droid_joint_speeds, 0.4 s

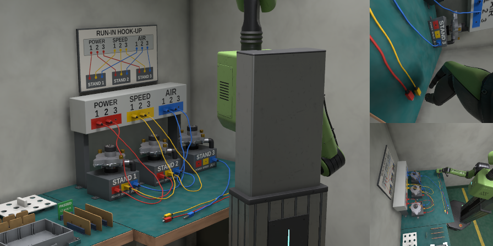R joints -3 27 103 -50 -23, 511 -382 57, 27 -63 -72, 92 39 1, 7, tips 15 31 124, 15 63 126, 6 43 74, -10 40 66. Torso joints 714. Base. Camera -1448 896 733, 89 -40 -21, -41 -91 -1

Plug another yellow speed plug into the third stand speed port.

[0.02, -0.02, -0.05, 0.02, 0.00, 0.93, 0.000, 0.000, 0.000, 0.000, 0.000, 0.000, 0.000, 0.000, 0.000, 0.000, 0.000, 0.000, 0.000, 0.000, 0.000, 0.000]
